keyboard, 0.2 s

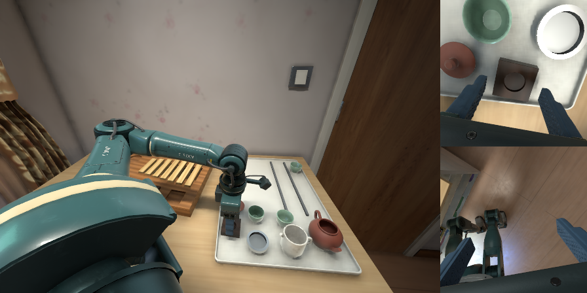R 456 157 -154, 0 100 0, 65 0 -76, 110. L 33 424 329, 0 100 0, -17 0 -98, 70. Base. Head 50 29. Camera 1272, 0 48 88, 100 0 0

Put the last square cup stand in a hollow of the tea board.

L> f15
